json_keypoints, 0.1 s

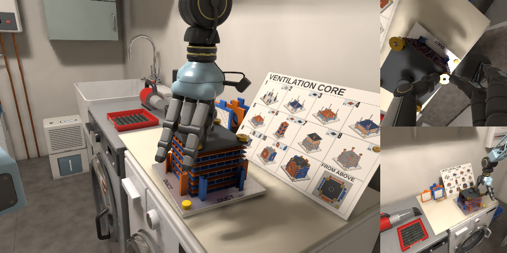R 497 -200 172, 1 1 -100, -98 -21 -1, 18, tips 0 -20 174, 30 99 175, 0 22 177, -30 102 174. Base. Camera 92 -519 402, 71 60 -36, 65 -76 3
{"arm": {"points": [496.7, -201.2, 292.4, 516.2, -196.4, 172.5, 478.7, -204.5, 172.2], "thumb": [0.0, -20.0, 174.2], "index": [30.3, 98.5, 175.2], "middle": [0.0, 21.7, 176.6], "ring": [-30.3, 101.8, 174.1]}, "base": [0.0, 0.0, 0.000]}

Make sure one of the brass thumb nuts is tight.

{"arm": {"points": [496.1, -201.1, 291.2, 508.9, -199.9, 171.3, 485.1, -201.0, 171.1], "thumb": [0.0, 14.9, 155.2], "index": [30.3, 98.4, 175.3], "middle": [0.0, -28.5, 145.0], "ring": [-30.3, 108.2, 169.8]}, "base": [0.1, 0.0, 0.000]}
